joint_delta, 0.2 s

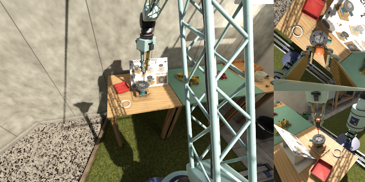R joints 1 33 93 0 54 -37, 828 -17 316, 0 0 -100, 58 -81 0, 31. Torso joints 162. Base. Camera 62 194 778, 73 -14 -67, -19 -98 0

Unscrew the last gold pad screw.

R500500500500500705491 B500500500
